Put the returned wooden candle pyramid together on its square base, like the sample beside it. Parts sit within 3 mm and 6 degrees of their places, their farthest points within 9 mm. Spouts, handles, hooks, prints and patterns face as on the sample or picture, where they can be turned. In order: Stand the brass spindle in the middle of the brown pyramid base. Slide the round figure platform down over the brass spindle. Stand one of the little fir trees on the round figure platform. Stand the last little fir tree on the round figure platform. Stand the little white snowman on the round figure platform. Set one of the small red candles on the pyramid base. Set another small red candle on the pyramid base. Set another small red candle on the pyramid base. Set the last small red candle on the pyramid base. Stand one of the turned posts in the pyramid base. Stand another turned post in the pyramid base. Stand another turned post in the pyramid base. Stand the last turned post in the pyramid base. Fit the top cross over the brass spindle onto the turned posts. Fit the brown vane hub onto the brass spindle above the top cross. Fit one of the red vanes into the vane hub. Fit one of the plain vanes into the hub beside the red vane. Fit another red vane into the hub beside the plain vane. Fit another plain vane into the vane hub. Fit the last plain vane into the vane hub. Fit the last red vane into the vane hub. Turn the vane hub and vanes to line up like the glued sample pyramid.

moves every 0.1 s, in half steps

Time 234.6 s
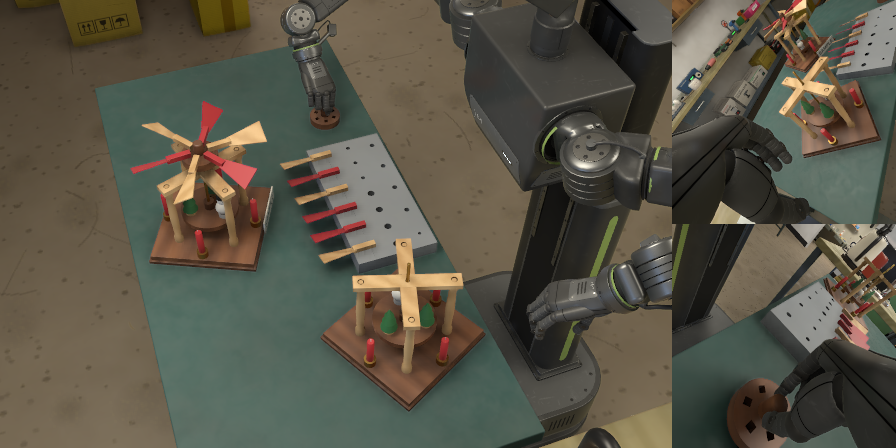C549 R492800594500600500544500410007t513524605i513551606m505537562r492534555l482533550e539730646 L580744412500600500596500473036t512485604i518437605m503436605r490436602l477434592e665709438

R512450462r500500497
R519450428t501513496i501488496m500500497l501500498
R526452399500498500500i501489497r500500498
R528452385t501512497m500500497r500500498l500500498
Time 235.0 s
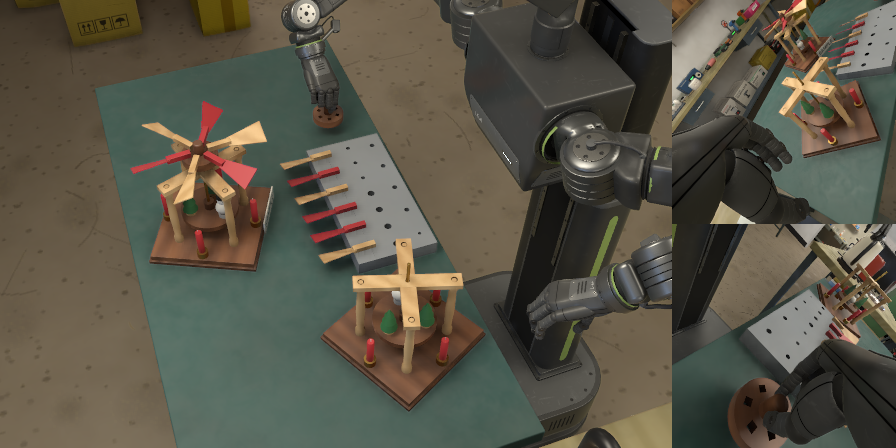C549 R494791584500600500545500411006t512525604i513551605m505537558r492534552l483533547e538730646 L580743412500600500596500473036t512485604i518437605m503436605r490436602l477434592e665709438

R531452380
R532452378t502512497i502488496m500500497r500500498l500500498
R534452379
R532452378m500500498r500500498l500501498
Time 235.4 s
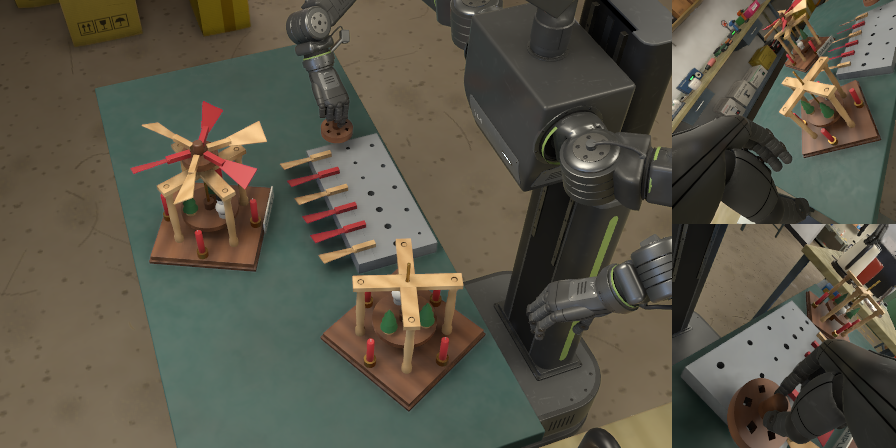C549 R499783563500600501545501411006t513525605i513551606m505537555r492534550l482533545e529730642 L580744412500600500596500473036t512485604i518437605m503436605r490436602l477434592e665709438

R532452378m500500498r500500498e417494447
R532452378
R532452378
R534452379498498499500m500501499r500501499l500501499
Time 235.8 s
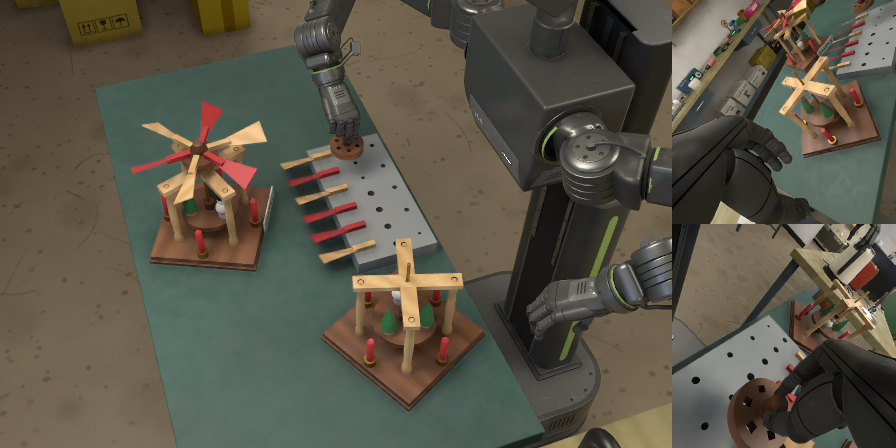C549 R505774542500600501545501411006t513525605i513551606m505537553r492534548l482534544e514729631 L580744412500600500596500473036t512485604i518437605m503436605r490436602l477434592e665709438

R534452379
R532452378
R532452378e428468388
R532452378r499501499e437462378
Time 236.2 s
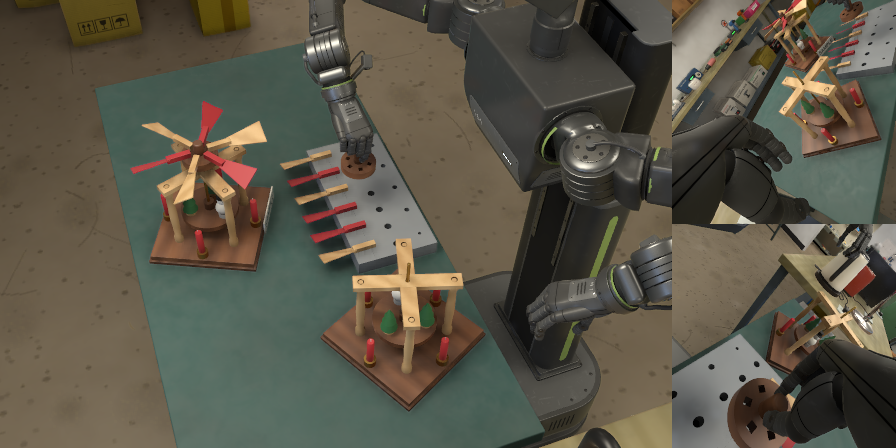C549 R510766521500600501546500411007t513525605i513551606m505538553r492535548l482535543e500726614 L580744411500600500596500473036t512485604i518437605m503436605r490436602l477434592e665709438

R534452379e447460377
R534452379498500499500e457464371
R534452379e469460374
R532452378
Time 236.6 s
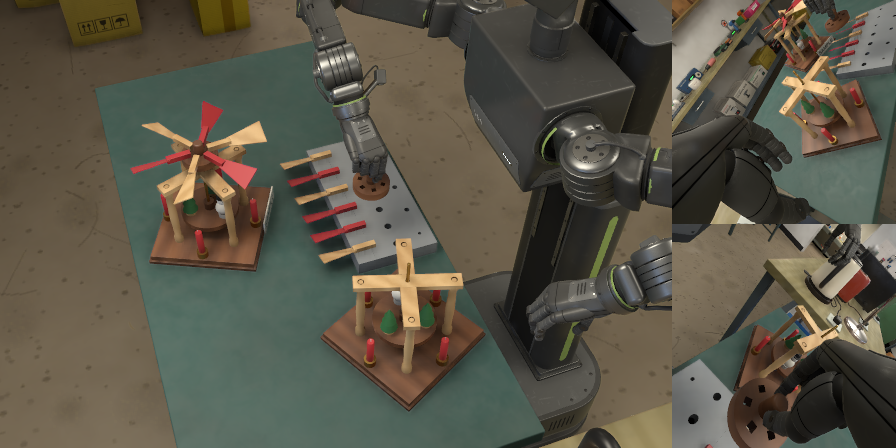C549 R515758499500600501546500411007t513525605i513551606m505538553r491536547l482535543e491719592 L580744411500600500596500473036t512485604i518437605m503436605r490436602l477434592e665709438

R532452378
R533452381
R533452381
R533452381e520464375
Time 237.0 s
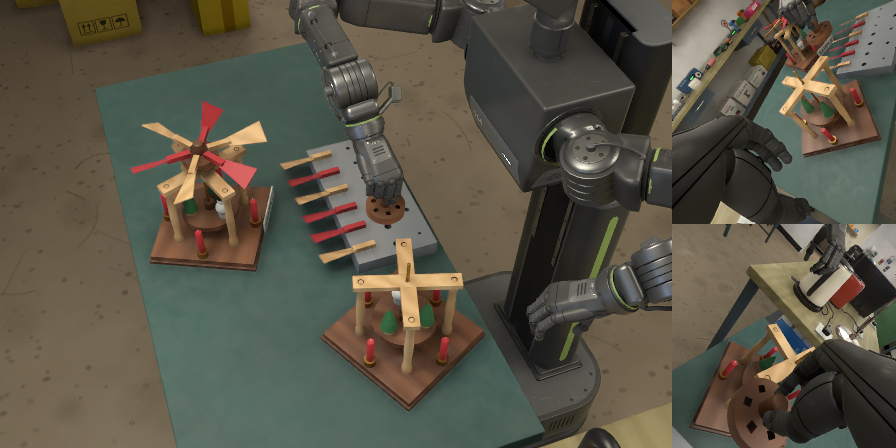C549 R521750478501600501546500411007t513525605i513551606m505538553r491536547l482535543e490713569 L580744411500600500596500473036t512485604i518437605m503436605r490436602l477434592e665709438

R532450378498498501500e530464378
R531452380
R529464390
R525478405
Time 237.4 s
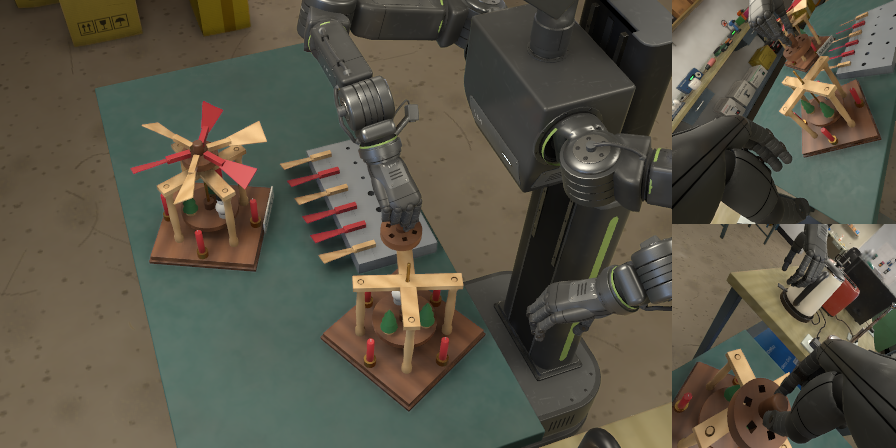C549 R526743460500600501547501412007t513525605i513551606m505538553r491536547l482535543e496708548 L580744411500600500596500473036t512485604i518437605m503436605r490436602l477434592e665709438

R517502436
R509520465
R503524488
R502514499498500499500
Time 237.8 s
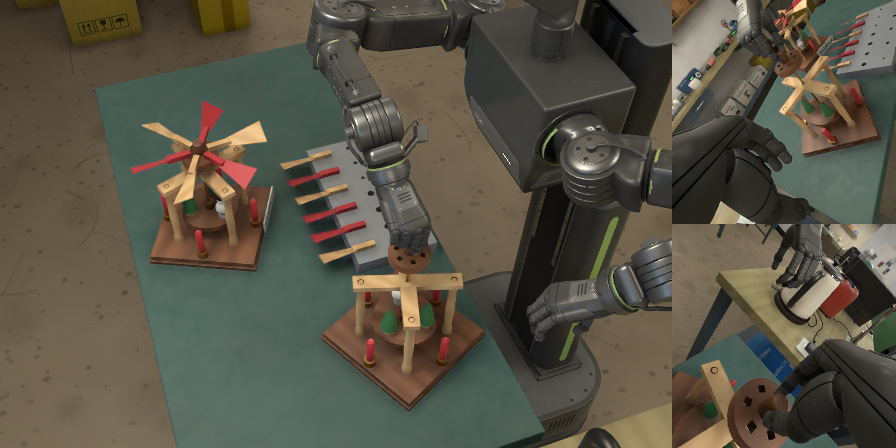C549 R528743449500600500547500412007t513525605i513551606m505538553r491536547l482535543e499709540 L580744411500600500596500473036t512485604i518437605m503436605r490436602l477434592e665709438

hold
R501500502498500499500
hold
hold
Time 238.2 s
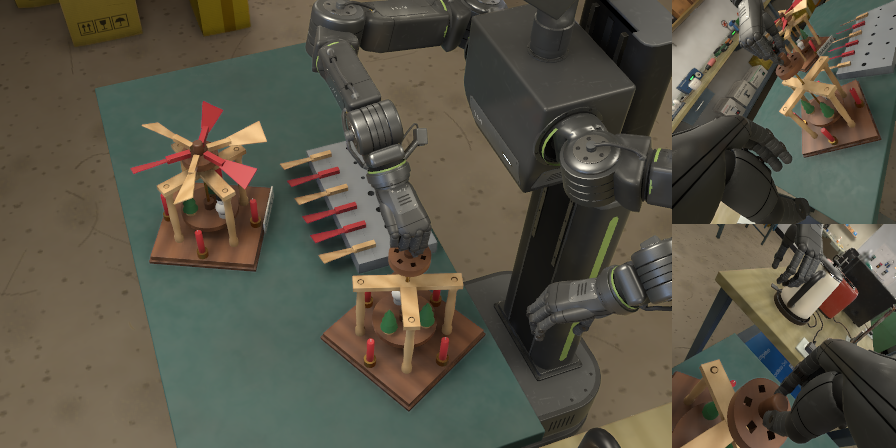C549 R528745448501600500547499412007t513525605i513551606m505538553r491536547l482535543e499710540 L580744411500600500596500473036t512485604i518437605m503436605r490436602l477434592e665709438

R501498502
hold
hold
R501496504
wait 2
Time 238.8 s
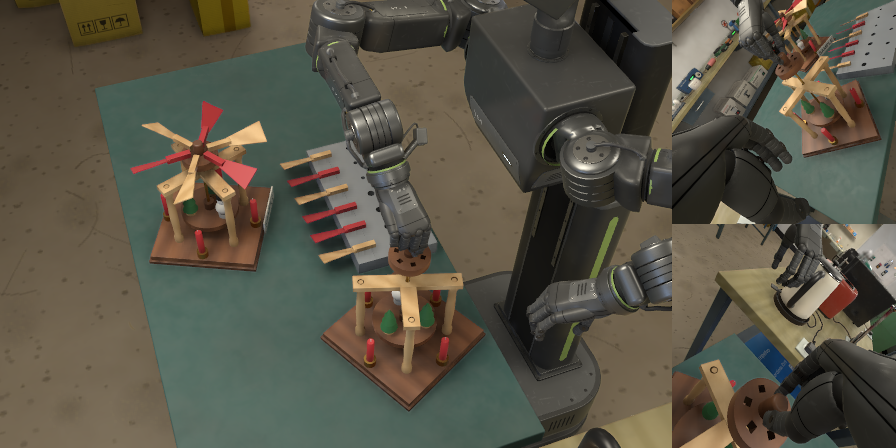C549 R528744448501600499547499412007t513525605i513551606m505538553r491536547l482535543e499710540 L580744411500600500596500473036t512485604i518437605m503436605r490436602l477434592e665709438

hold
hold
R503502503500502500500
R503506503498504499500
R503508503498506499500
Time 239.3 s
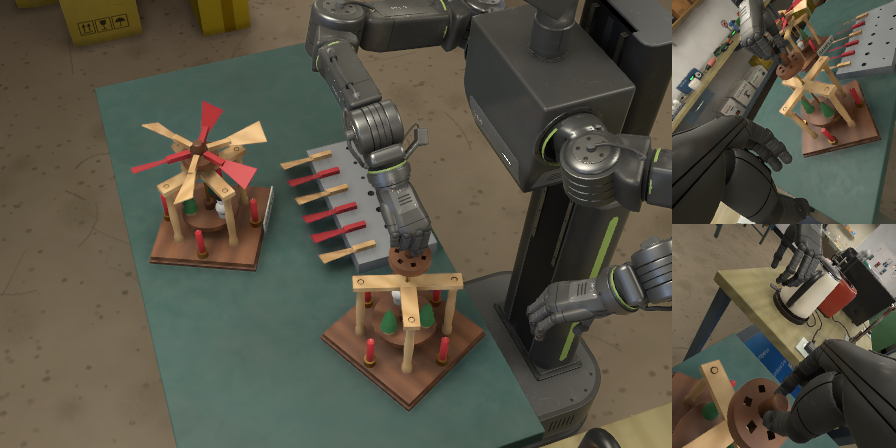C549 R529745448501600499546499411007t513525605i513551606m505538553r491536547l482535543e499710540 L580744411500600500596500473036t512485604i518437605m503436605r490436602l477434592e665709438

R501508502498506499500e498496506
R501504502498506499500e499496502
R501502502e501492502
Re500500500
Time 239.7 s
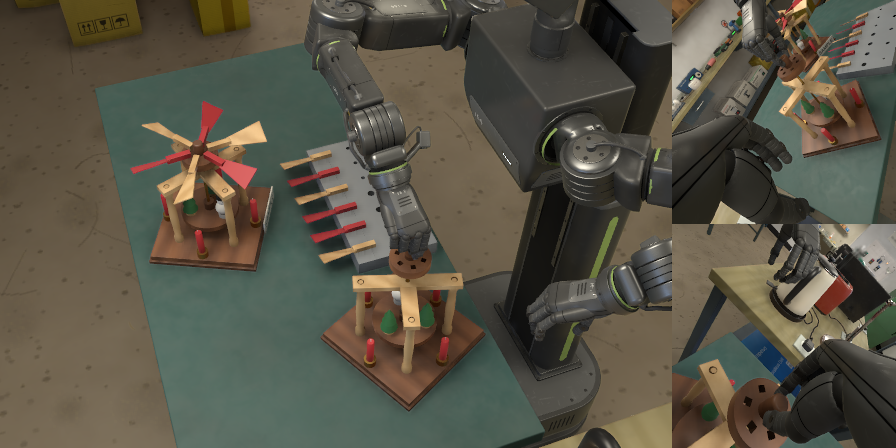C549 R529746448501600498543498410007t513525605i513551606m505538553r491536547l482535543e499709541 L580744411500600500596500473036t512485604i518437605m503436605r490436602l477434592e665709438

hold
hold
hold
R499502504
R499504504
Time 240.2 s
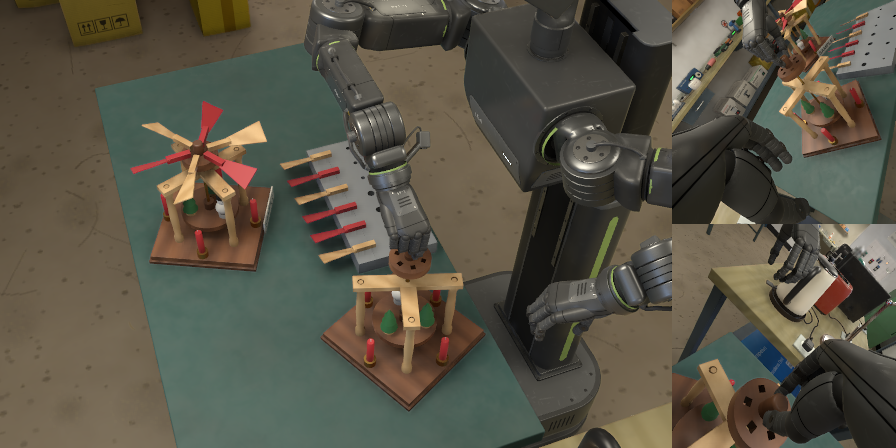C549 R529746448501600498543498410007t513525605i513551606m505538553r491536547l482535543e499709541 L580744411500600500596500473036t512485604i518437605m503436605r490436602l477434592e665709438

R499508502
R501508502
hold
hold
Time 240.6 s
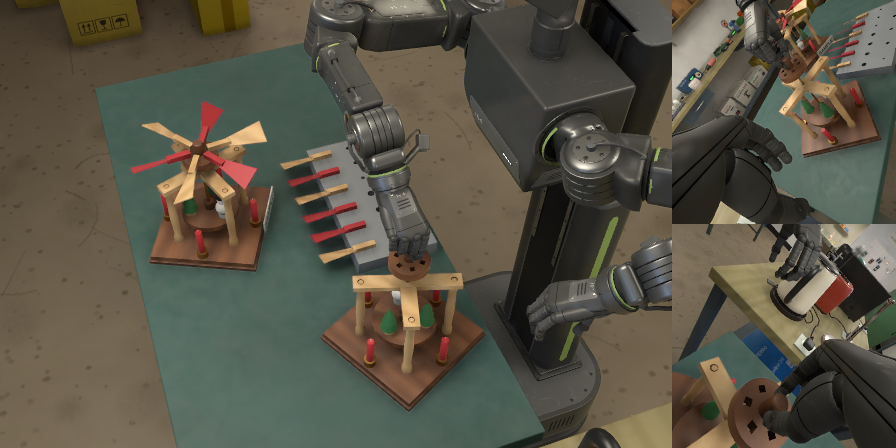C549 R529748448501600498543498410007t513525605i513551606m505538553r491536547l482535543e498710541 L580744411500600500596500473036t512485604i518437605m503436605r490436602l477434592e665709438

Rt503512497
hold
hold
R501508502t503518494i503482493
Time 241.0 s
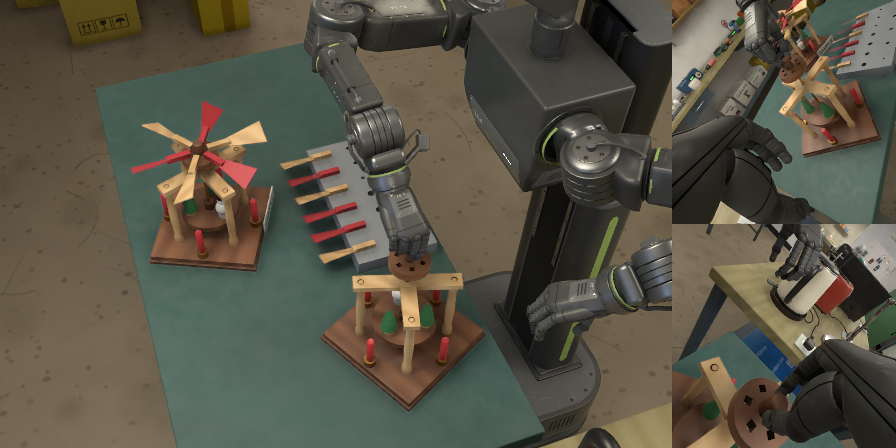C549 R529748448501600498543498410007t514525605i513551606m505538553r491536547l482535543e498710541 L580744411500600500596500473036t512485604i518437605m503436605r490436602l477434592e665709438

R501514502t503525490i505476489
R501522502502500499500
R501524502i504475488
R501526502i505475488
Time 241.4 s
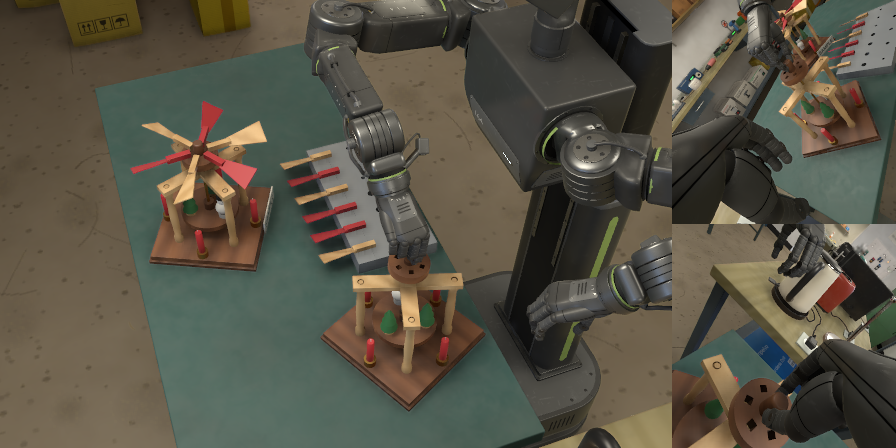C549 R529750448501600499543498410005t514526604i513550606m505538553r491536547l482535543e498712541 L580744411500600500596500473036t512485604i518437605m503436605r490436602l477434592e665709438

R499524502
R499518502
hold
hold
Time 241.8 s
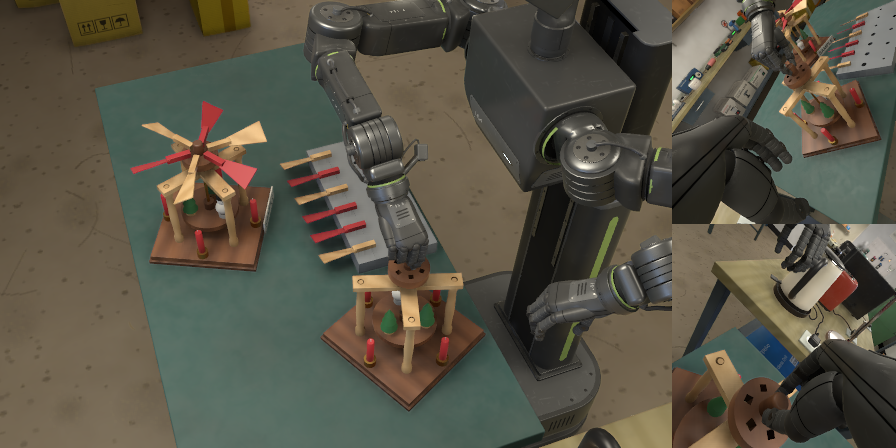C549 R528753448502600499543498410005t514526604i513550606m505538553r491536547l482535543e498713541 L580744411500600500596500473036t512485604i518437605m503436605r490436602l477434592e665709438

R501506502
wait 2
R501502502t501524490
R501500502t501519493i504481492
Rt500506498i501493498
R501498502t500499500i500501500
Rt500499500
R501494504t501499500i500502500
R501476504t501498500i500502500e504484499
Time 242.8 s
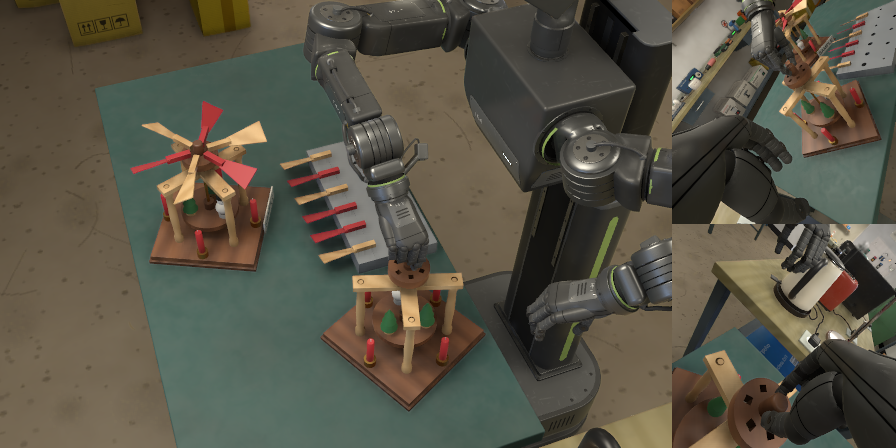C549 R528752448502600499543499410009t514524605i513553606m505538553r491536547l482535543e498713541 L580744411500600500596500473036t512485604i518437605m503436605r490436602l477434592e665709438

R500454506t500498500e506474500
R496432514t499497500i499504500m500498503r500500502l500499502e506464508
R493428527500502500500t499499500m500499503r500499503
R483462558t499499500m500499506r500499506l501498505
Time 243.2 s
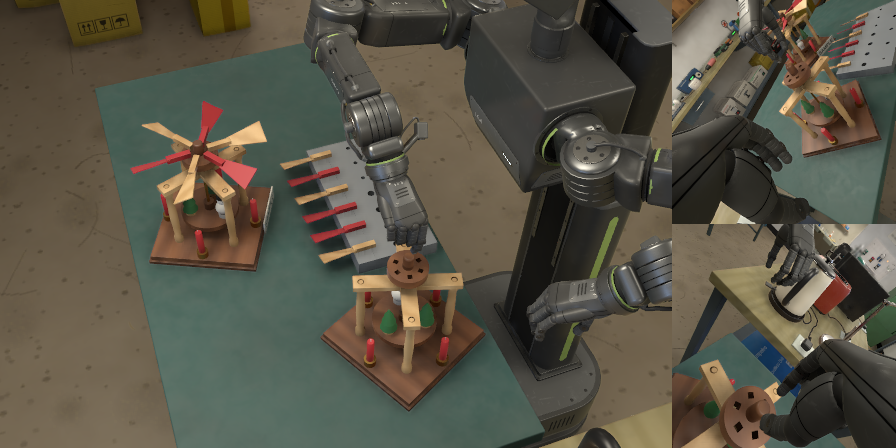C549 R528742451502600499543499410013t514521605i512557606m505537555r491535549l481534545e499708543 L580744411500600500596500473036t512485604i518437605m503436605r490436602l477434592e665709438

R475510589500504500500t499500500r500499505l500500503
R467546609t499500500m500500503l500500503e460522605
R465560617500504500500m500500502e464528613
R465564619m500500502r500500502e472532615
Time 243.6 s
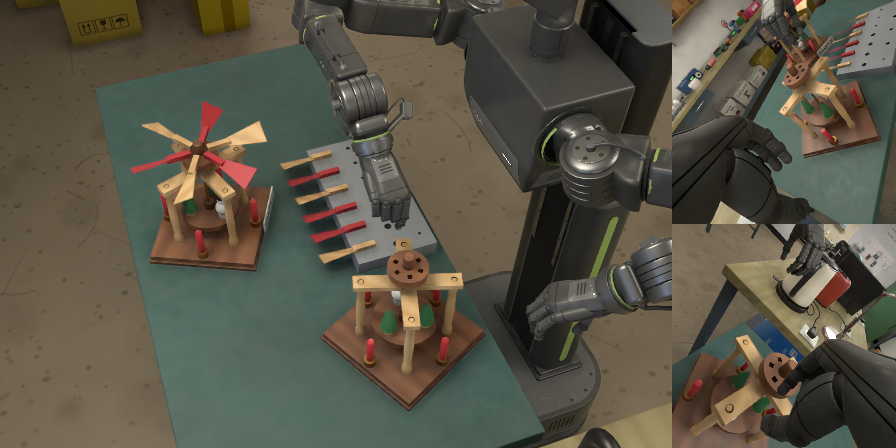C549 R522749469501600498541498409013t513521605i512558606m506536559r491534554l481534548e493710559 L580744411500600500596500473036t512485604i518437605m503436605r490436602l477434592e665709438

R467564618502504501500l501500501e480534617
R467564618m500500502e488538617
R465564617502504499500e498538619
R465564619m500500502l500499501e507544617
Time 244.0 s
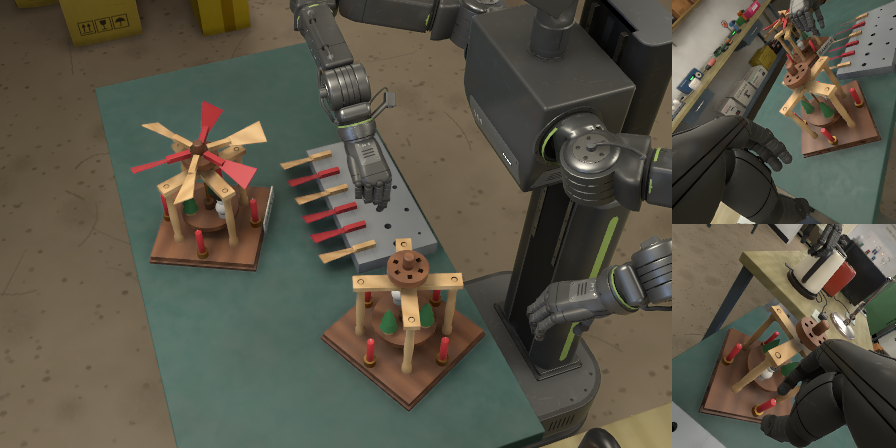C549 R516760489501600499538498408013t513521605i512558606m506536561r491534555l482534549e490716580 L580744411500600500596500473036t512485604i518437605m503436605r490436602l477434592e665709438

R465564619502504501500e516544620
R465564617e525542618
R467564618502504501500
R467564618
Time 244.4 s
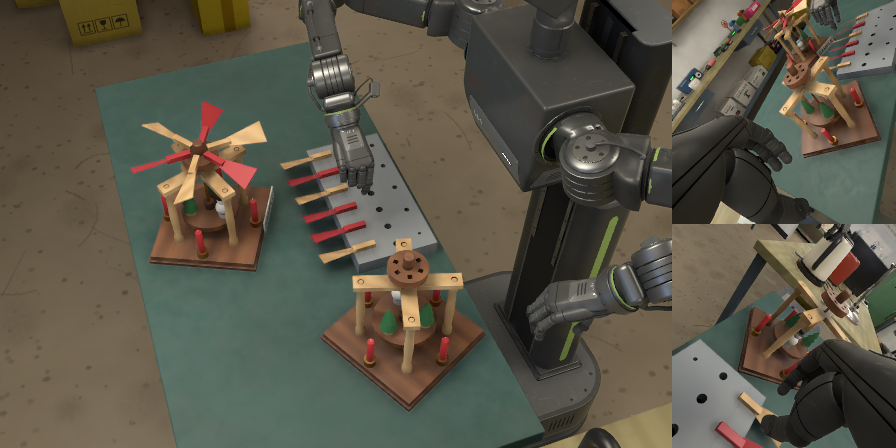C549 R510769506501600499537498407013t513521605i512558606m506536563r491534555l482533550e494723601 L580744411500600500596500473036t512485604i518437605m503436605r490436602l477434592e665709438

R465564617502504501500
R465564617
R465564617502504501500
R466562615
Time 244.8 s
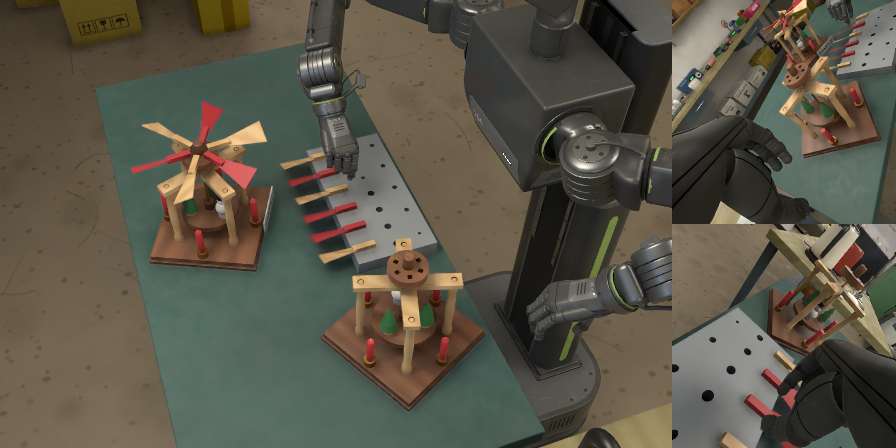C549 R503782529501600499534499406013t513521605i512558606m506536563r491534555l482533550e504730620 L580744411500600500596500473036t512485604i518437605m503436605r490436602l477434592e665709438

R467558609502504501500
R474548590
R482536568
R490520539
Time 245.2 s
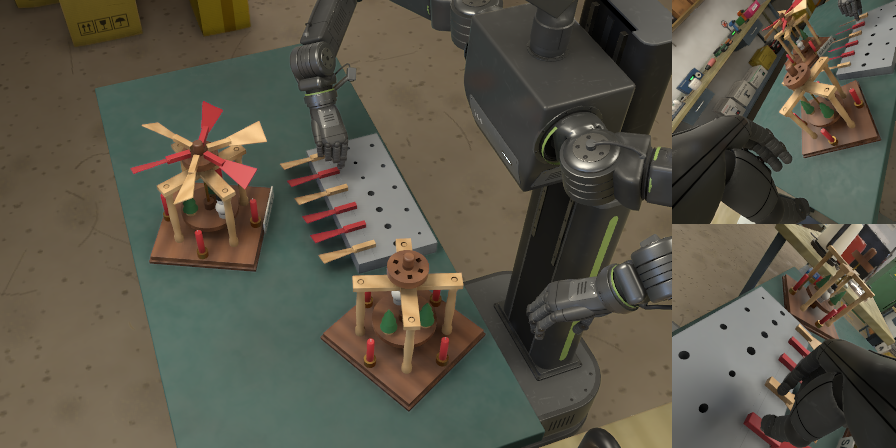C549 R498790544501600499533499406013t513521605i512558606m506536563r491534555l482533550e515733632 L580743412500600500596500473036t512485604i518437605m503436605r490436602l477434592e665709438

R495510517
hold
hold
hold
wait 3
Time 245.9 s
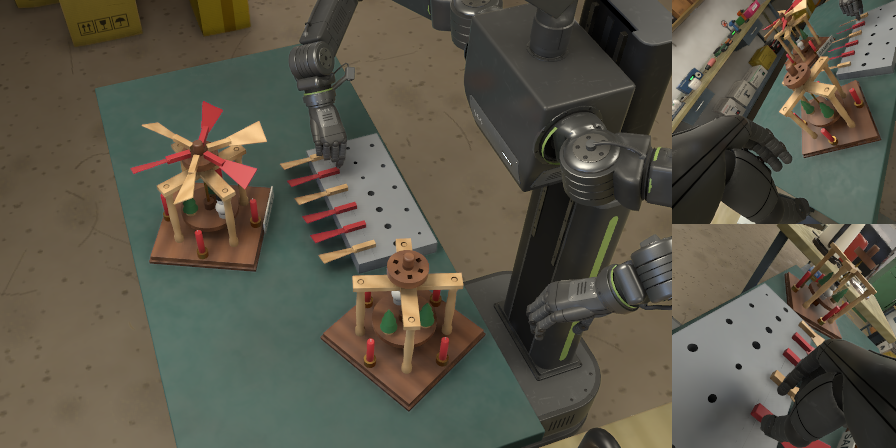C549 R498791545501600500533500406013t513521605i512558606m506536563r491534555l482533550e516733633 L580744412500600500596500473036t512485604i518437605m503436605r490436602l477434592e665709438

R501500498e496490499
Re497494497
hold
hold
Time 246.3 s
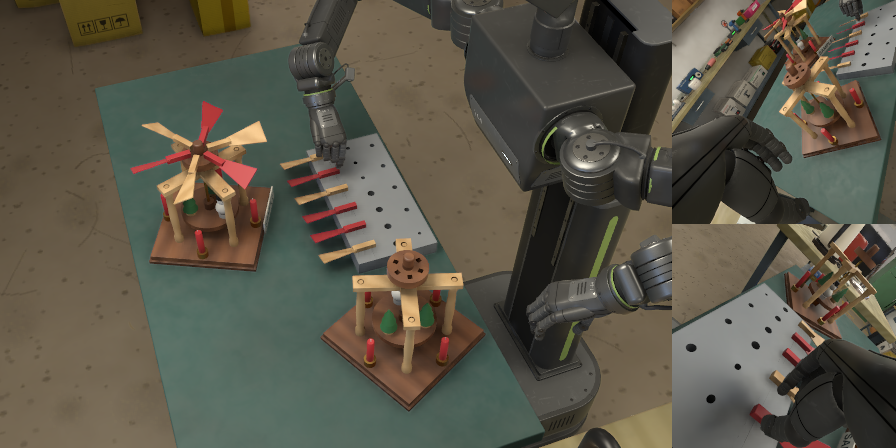C549 R498791544501600500533499406013t513521605i512558606m506536563r491534555l482533550e515732632 L580744411500600500596500473036t512485604i518437605m503436605r490436602l477434592e665709438

hold
R499514502
R499530502501500502500t500503500i501494500
R502540501t500505500i501492500
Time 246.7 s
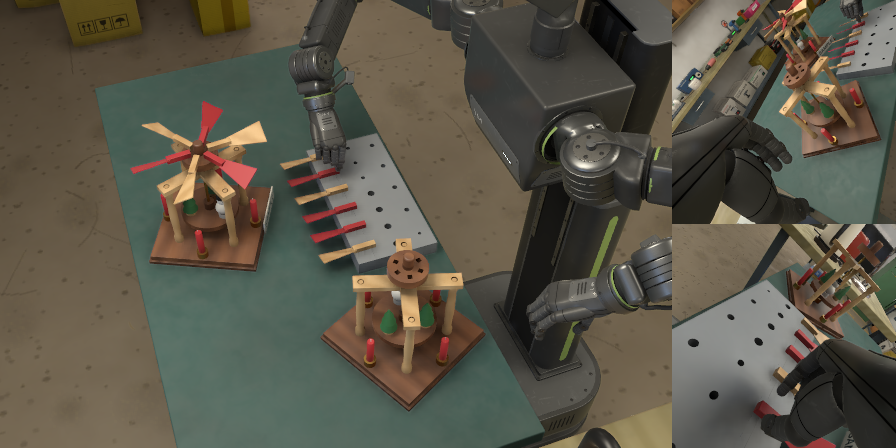C549 R498793545500600500533500406012t513522605i512557606m506536563r491534555l482533550e515733632 L580744412500600500596500473036t512485604i518437605m503436605r490436602l477434592e665709438

R502538501t500505500i501492500
R502524501t500505500i501492499
Rt500505500i501493499
Rt499505500i500498500
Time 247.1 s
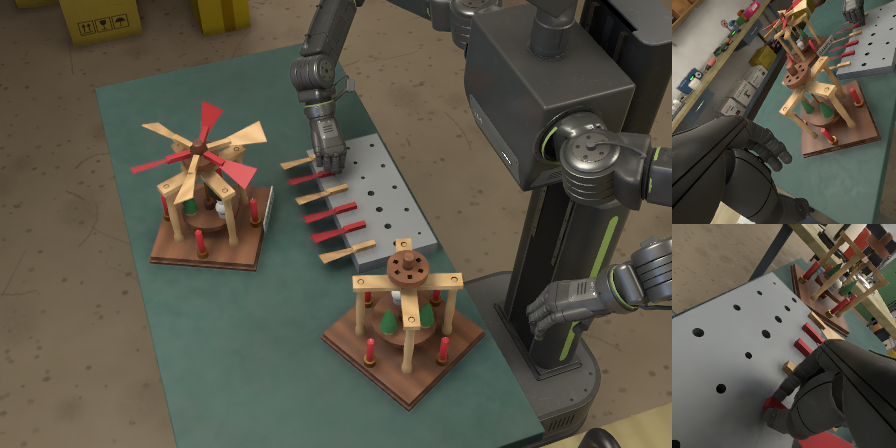C549 R498798544500600500533500406002t513527605i513549606m506536563r491534555l482533550e515735631 L580744411500600500596500473036t512485604i518437605m503436605r490436602l477434592e665709438

Rt500502499i501496499
Rt500506498i501491497m500500498r500500499l501500499
Rt501508497i502488496m500500497r500500498l501500498
hold
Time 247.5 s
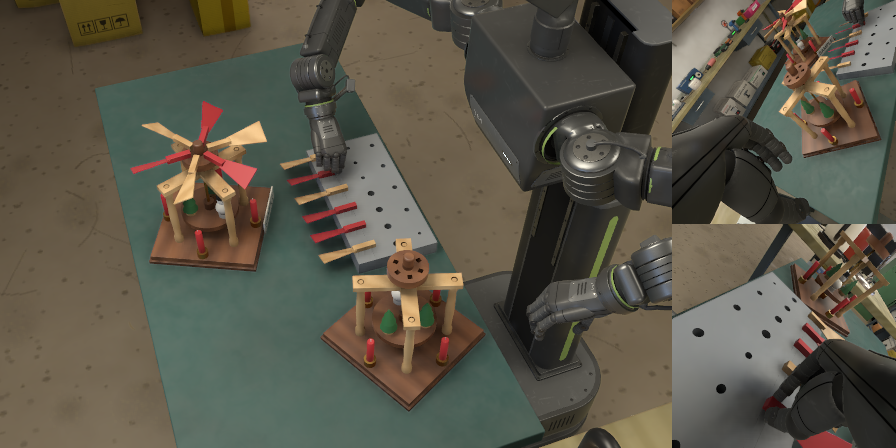C549 R498798544500600500533500406001t513529604i513548606m506536561r491534554l482533549e515735631 L580744411500600500596500473036t512485604i518437605m503436605r490436602l477434592e665709438

R499498502m500500497r500500498l501500498
R499480502m500500497r500500498l501500498
R500460500r500500498
R502442486m500500497r500500498l500500498
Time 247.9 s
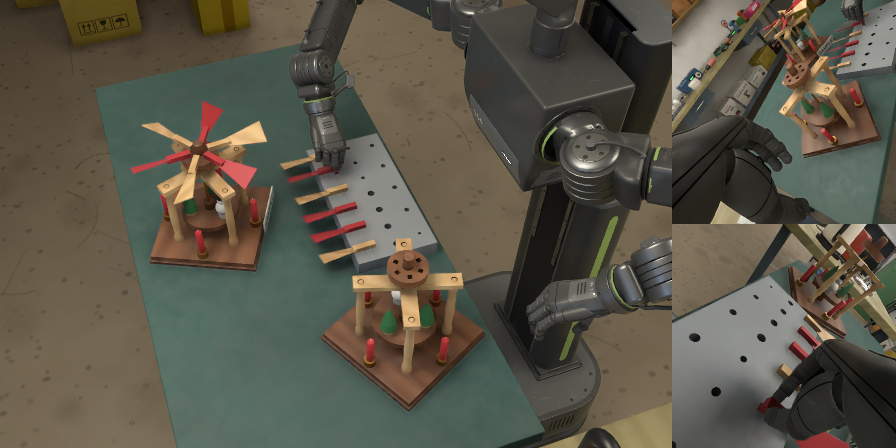C549 R498794544500600500533500406001t513528604i514547606m506536557r492534552l483533547e515734632 L580744411500600500596500473036t512485604i518437605m503436605r490436602l477434592e665709438

R505434466500498500500
R507430434500496500500t501509497i501491496m500500497r500500498l500500498e455476459
R508430407498492499500
R508430390500492500500
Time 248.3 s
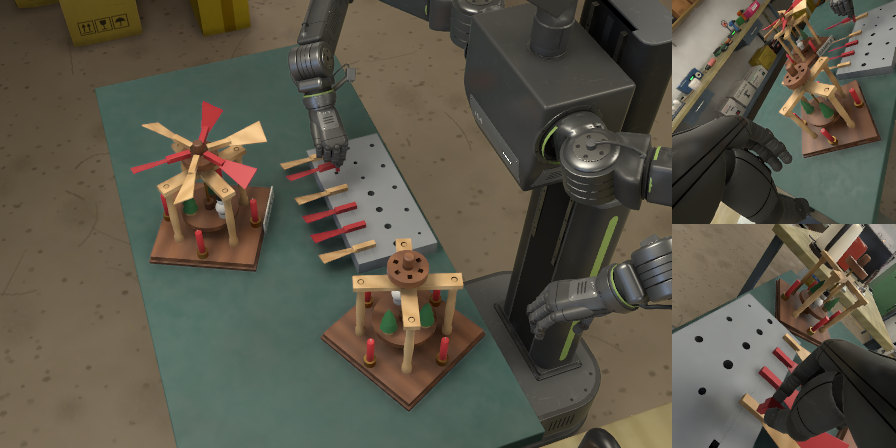C549 R499782532500600500536500407001t513528604i513547605m506537554r492534550l482533545e509730626 L580744412500600500596500473036t512485604i518437605m503436605r490436602l477434592e665709438

R507430386499490502500i501492497m500501498r500501498l500501499
R509430385498492501500
R509430387498492501500e443466392
R511430387498492501500e452460390
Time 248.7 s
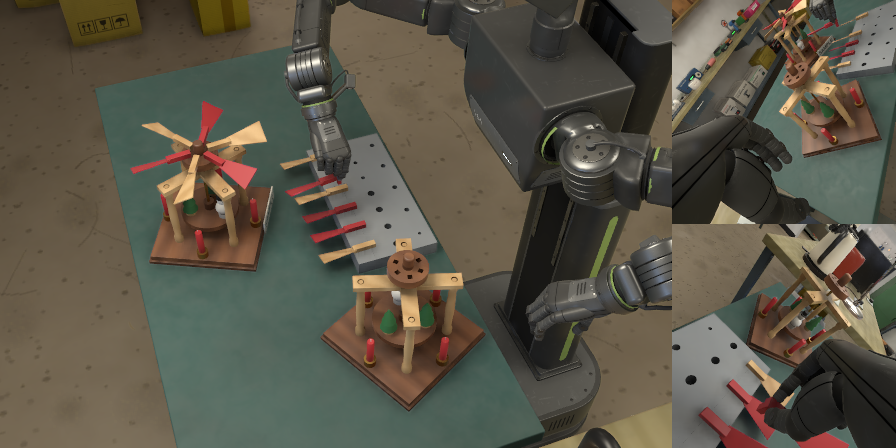C549 R499771515499600500540501408002t513528604i513547605m506538553r492535548l482534544e497726608 L580744411500600500596500473036t512485604i518437605m503436605r490436602l477434592e665709438

R509428387498490501500
R511428387498490501500r500501499l500501499
R511430387498492501500
R509430387498492501500
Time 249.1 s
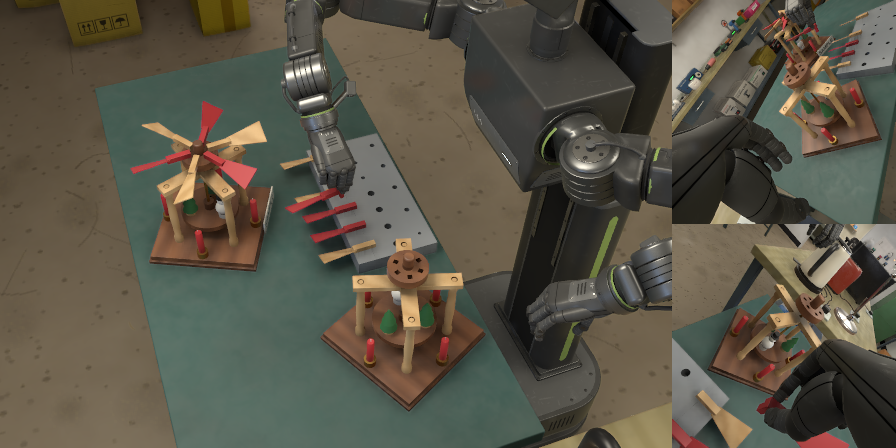C549 R501758492498600500546501411002t513528604i513547605m506538553r492535547l482535543e491719588 L580744411500600500596500473036t512485604i518437605m503436605r490436602l477434592e665709438

R511430387498492501500e496462381
R515432388498492501500e505462379
R521438388498492501500e514462382
R537448388498490501500
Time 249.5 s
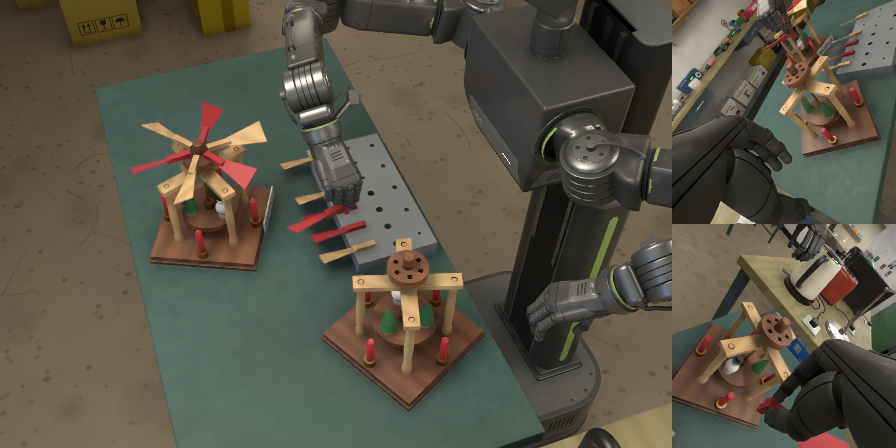C549 R504746472498600500550501414002t513528604i513547605m506538553r492536547l482535543e491713567 L580744411500600500596500473036t512485604i518437605m503436605r490436602l477434592e665709438

R553460390498490501500
R571476394498490501500
R581488403498492501500e539486397
R579504417498492501500e539492413
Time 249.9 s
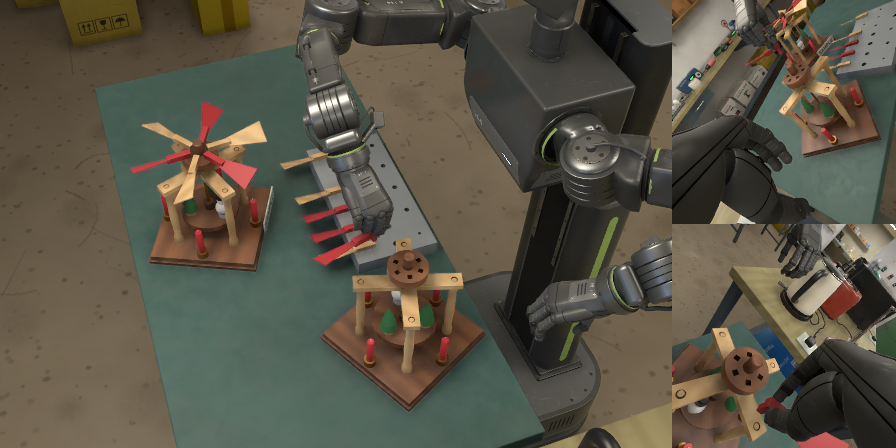C549 R516742453498600499555501417002t513528604i513547605m506538553r492536547l482535543e496710547 L580744411500600500596500473036t512485604i518437605m503436605r490436602l477434592e665709438

R569516435497494503500
R546530458
R524536477
R510530494498500499500
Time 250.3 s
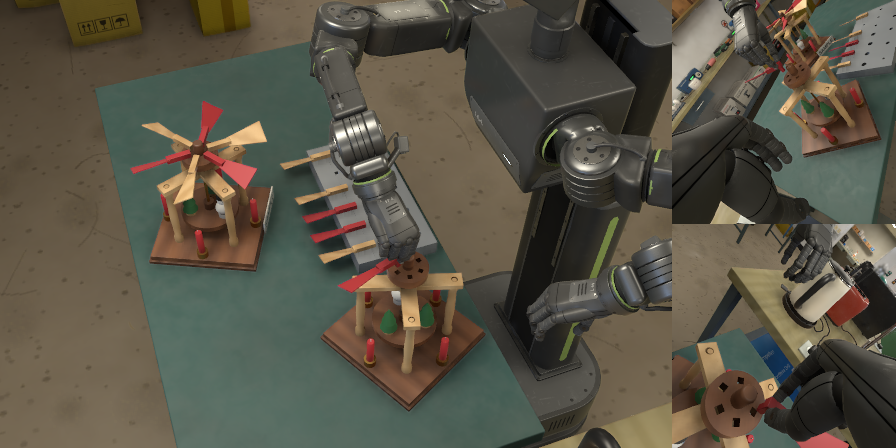C549 R523747445497600499557501418002t513528604i513547605m506538553r492536547l482535543e501710537 L580744411500600500596500473036t512485604i518437605m503436605r490436602l477434592e665709438

hold
hold
hold
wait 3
R499498504
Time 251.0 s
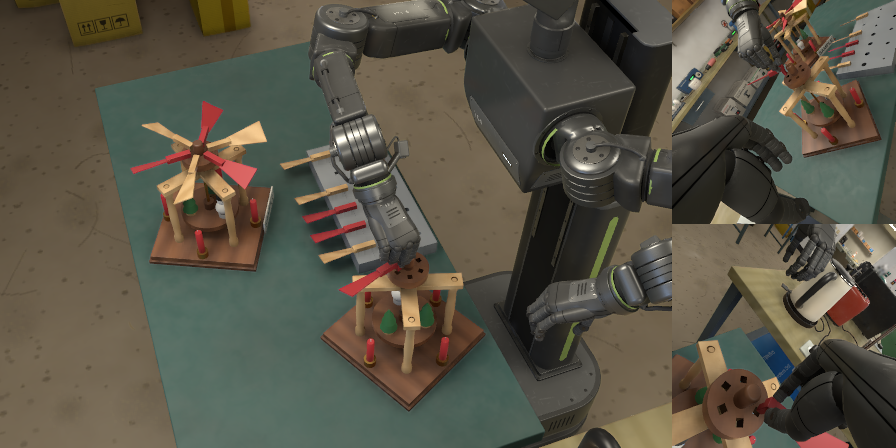C549 R523748445497600498557500418002t513528604i513547605m506538553r492536547l482535543e500712537 L580744411500600500596500473036t512485604i518437605m503436605r490436602l477434592e665709438

hold
R501498504
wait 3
R501502502501500502500
R502504501505502505500
R502506499507504506500
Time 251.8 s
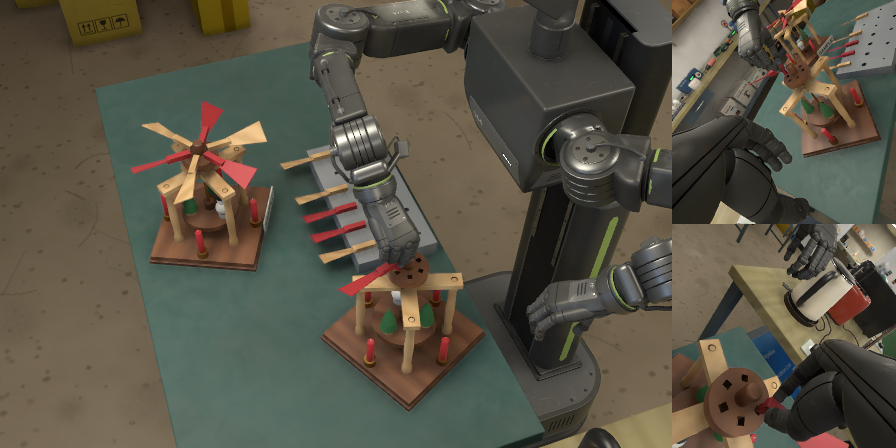C549 R523749445496600499557502418002t513528604i513547605m506538553r492536547l482535543e501711537 L580744411500600500596500473036t512485604i518437605m503436605r490436602l477434592e665709438

R502506499507504506500
hold
hold
hold
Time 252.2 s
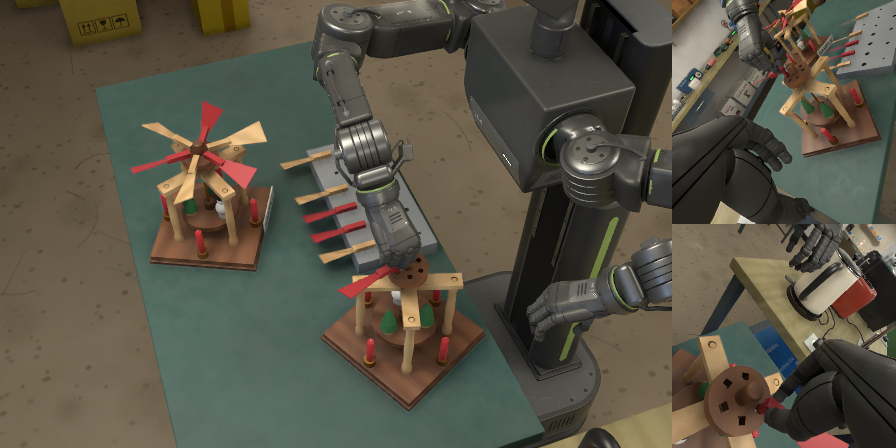C549 R523750445494600503556506417002t513528604i513547605m506538553r492536547l482535543e502710535 L580744411500600500596500473036t512485604i518437605m503436605r490436602l477434592e665709438

R503502505498500499500t502511497i502490497
R503504503496500499500t502513496i502488496
R501506502t502514495i502487495
R499508502501500498500i502486495
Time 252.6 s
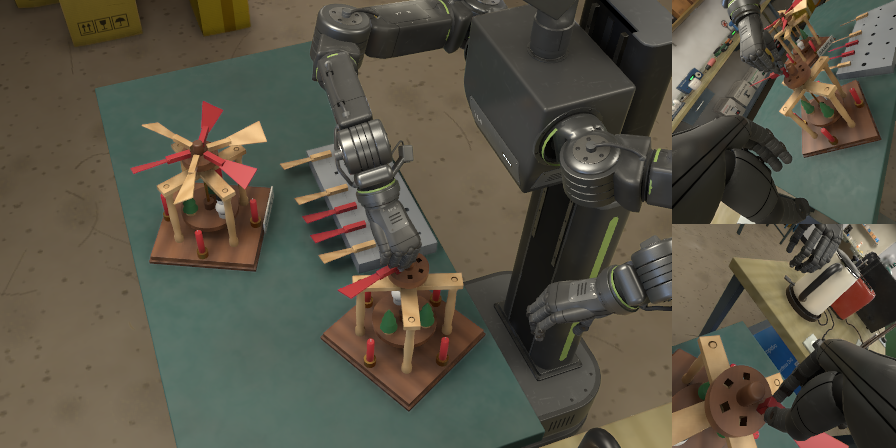C549 R524750445494600501556504417001t513528604i514547606m506538553r492536547l482535543e501711536 L580744411500600500596500473036t512485604i518437605m503436605r490436602l477434592e665709438

R499508502501500496500
R499510502503500497500
hold
hold
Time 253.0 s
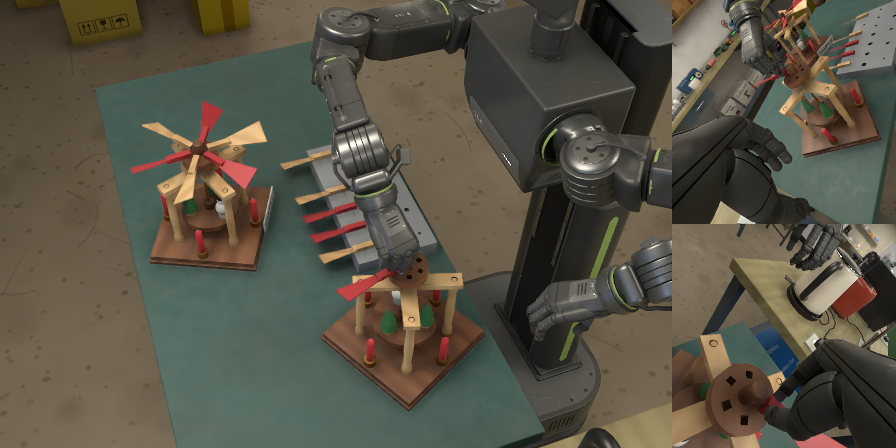C549 R523752445496600502556504417001t514529604i513548606m506538553r492536547l482535543e501712535 L580744411500600500596500473036t512485604i518437605m503436605r490436602l477434592e665709438

hold
hold
R501502504495500495500i503484493r500501499
R498504506492500492500
R498504508490500489500t502514495i503484493
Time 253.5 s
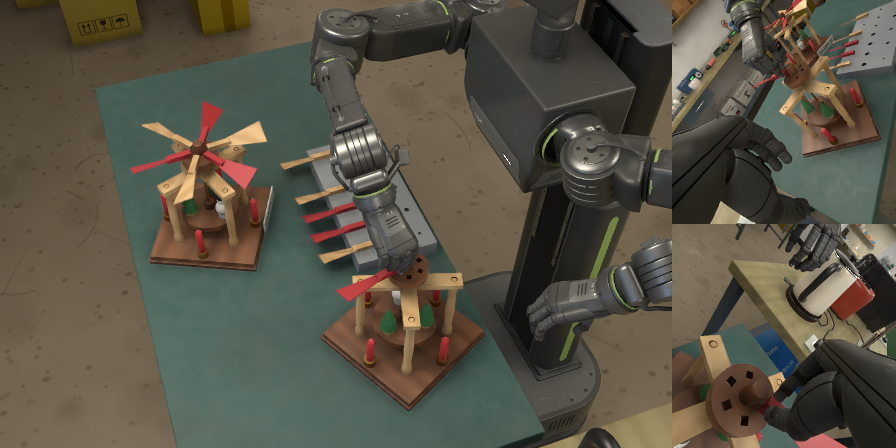C549 R523752445498600501556502417001t513529604i513547606m506538553r492536547l482535543e500713536 L580744411500600500596500473036t512485604i518437605m503436605r490436602l477434592e665709438

R496504507490498491500
hold
hold
hold
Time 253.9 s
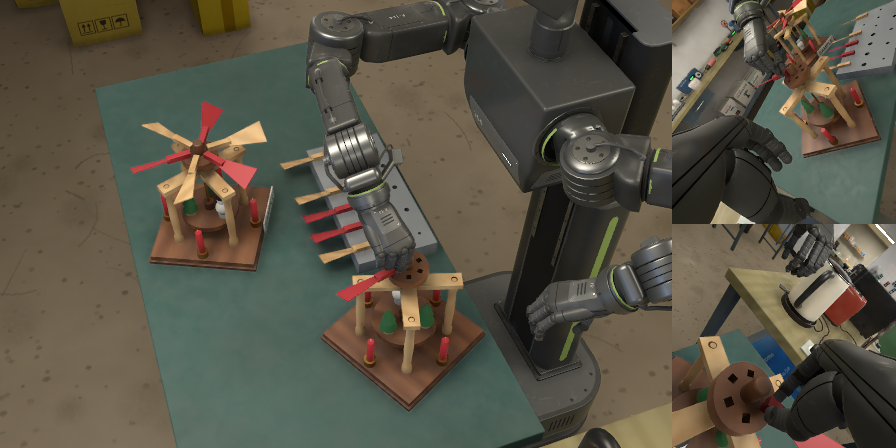C549 R523753445502600496556496417001t514529604i513547606m506538553r492536547l482535543e499716538 L580744411500600500596500473036t512485604i518437605m503436605r490436602l477434592e665709438

R501508504501502498500t502518494i504481492
R501514504t503527487i506472484m500500501r500500501
R501520504t504531484i507469481
R501520502i507468480e500502500
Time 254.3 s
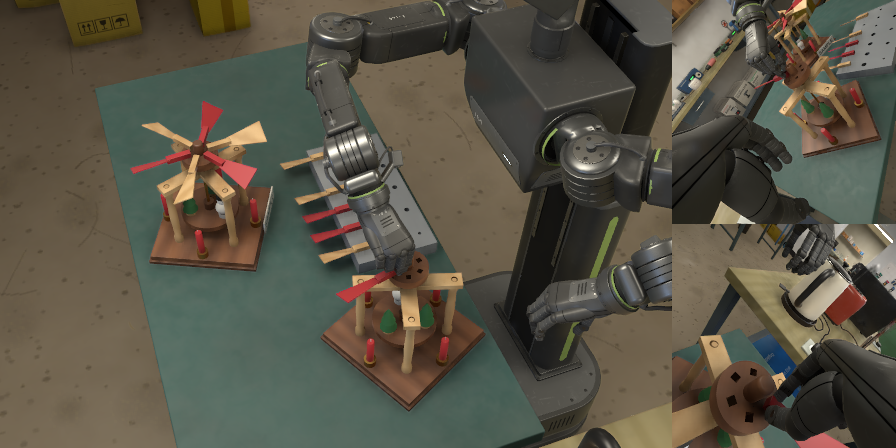C549 R523754445503600497556496417000t514530604i513547606m506538553r492536547l482535543e498717538 L580744411500600500596500473036t512485604i518437605m503436605r490436602l477434592e665709438

R501514502r499500500e501500498
Rm500500499
hold
R499512502
hold
